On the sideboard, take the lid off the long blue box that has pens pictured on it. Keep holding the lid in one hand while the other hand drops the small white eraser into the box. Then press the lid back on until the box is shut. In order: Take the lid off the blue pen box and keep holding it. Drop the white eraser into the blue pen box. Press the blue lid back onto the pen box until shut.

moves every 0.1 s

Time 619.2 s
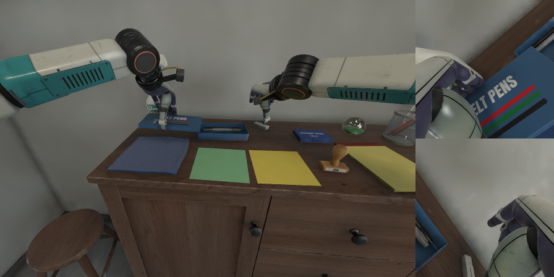C529 R543550393510590543469462587054t515498622i516600620m506536586r491532578l482532571e597509287 L469553378500600500492500400090t516506623i521401620m504402623r488402619l472407602e406521298

R510503513495492484500t500499500i500499500m500501501r500499500l501500500
R510505514495492484500t500499500i499499500
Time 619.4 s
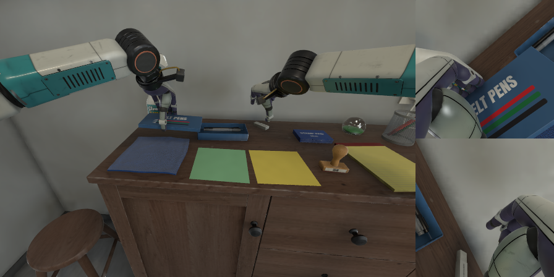C529 R544551395516590541462467587049t515501622i516596621m506536586r491531578l482532570e593507288 L469553378500600500492500400090t516506623i521401620m504402623r488402619l472407602e407521298

R510508515495492484500i500501500l500500501
R509509516495492484500
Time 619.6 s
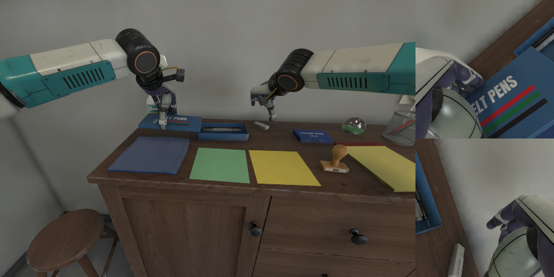C529 R548553399526589538451478585053t515499622i515596621m506537587r491531579l482532570e589507291 L469553378500600500492500400090t516506623i521401620m504402623r488402619l472407602e407521298

R508510516496492484500r500500499
R507511516496492485500
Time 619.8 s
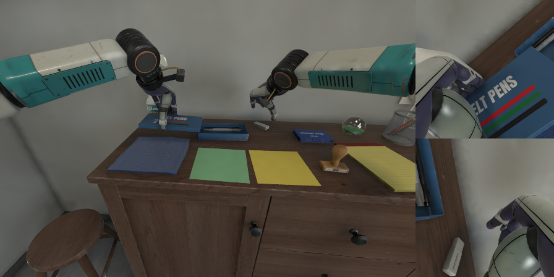C529 R550555403535586537444488582053t515498622i516596621m506537587r491531579l482532570e585509294 L469553378500600500492500400090t516506623i521401620m504402623r488402619l472407602e407521298

R506510513496494487500
R504508510498496491500
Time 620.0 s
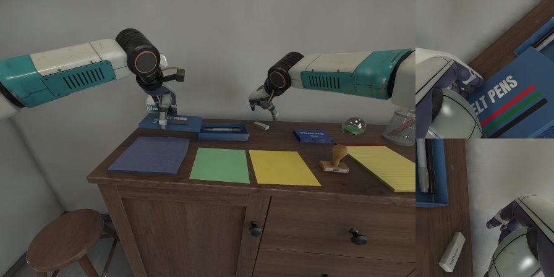C529 R551558406541584536439496579053t515498622i516596621m506537587r491531578l482532570e580512296 L469553378500600500492500400090t516506623i521401620m504402623r488402619l472407602e407521298

R503505506499497494500 Lt500475501i500508502r499503501
hold
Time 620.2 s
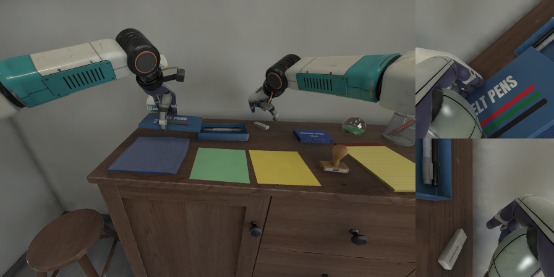C529 R552559408544582536437500578053t515498622i516596621m506537587r491531578l482532570e578514298 L469553378500600500492500400090t516506623i521401620m504402623r488402620l472407602e407521298

hold
hold
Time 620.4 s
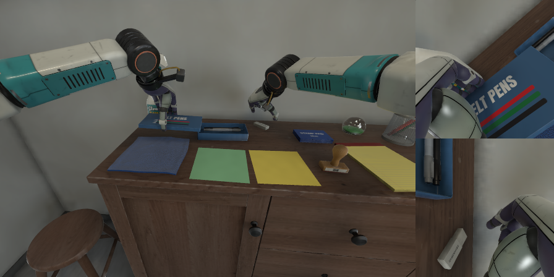C529 R552559408545582536437500577053t515498622i516596621m506537587r491531578l482532570e578514298 L469553378500600500492500400090t516506623i521400620m504402623r487402620l472407602e407521298

hold
R500507503i500499500 Lt499475501m500510500r501502500
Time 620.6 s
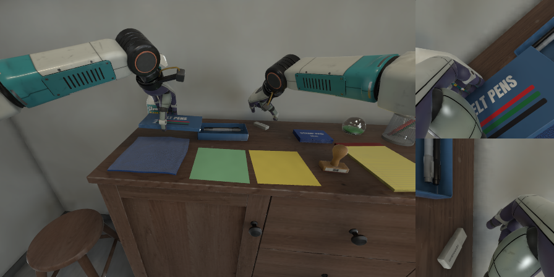C529 R552559408545582536437500578053t515498622i516596621m506537587r491531578l482532570e578514298 L469553378500600500492500400090t516506623i521400620m504402623r487402620l472407602e407521298

R500514507t501506500i500494501m500499498r500500498l501500499
R500520508t500501500i499499500m500500499r500500499l501500500
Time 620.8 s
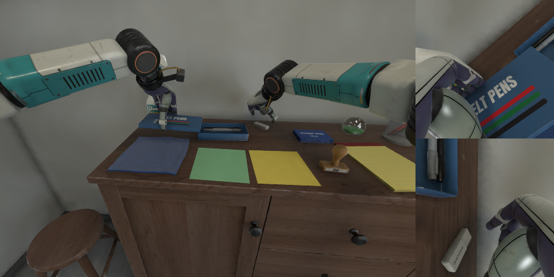C529 R552563410545582536437500578049t515501622i516593621m506536586r491531578l482532570e576516299 L469553378500600500492500400090t515506623i521400620m504402623r488402619l472407602e407521298

R500520505t500503500e494509504
R500517502i500501500m500500501
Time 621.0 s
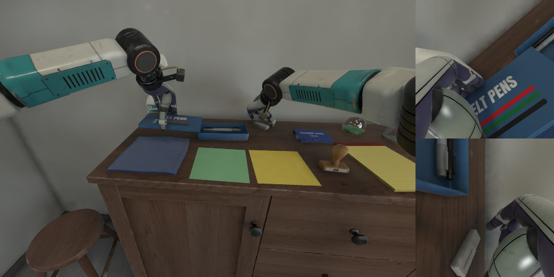C529 R552568411545582536437500578049t515501622i515595621m506536586r491531578l482532570e575518300 L469553378500600500492500400090t515506623i521400620m504402623r488402619l472407602e407521298

R500513500t500503500i500498501 Lr500503501
R500509500t500506499i500494501
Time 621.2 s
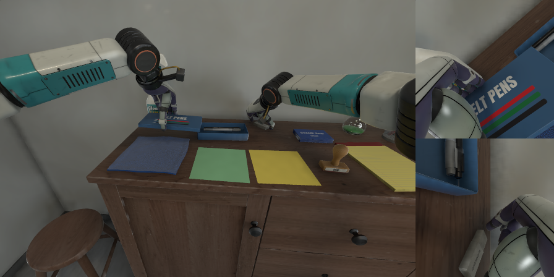C529 R552570411545582536437500578048t515502622i515594621m506536587r491531578l482532570e575519300 L469552378500600500492500400090t515506623i521400620m504402623r488402619l472407602e407521298

R500504500500499500500t500509500i500492502
Rt500509500i500490501
